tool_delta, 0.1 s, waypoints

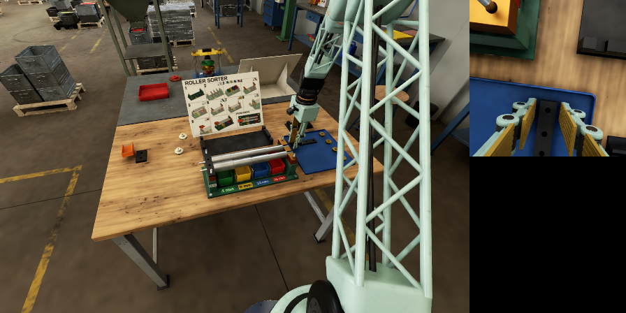R 315 708 820, 0 100 0, -25 0 97, 41. Base. Head -15 45. Camera 738, 0 71 71, 100 0 0

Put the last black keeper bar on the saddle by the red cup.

R500500501500499499477 B500501500 E496499
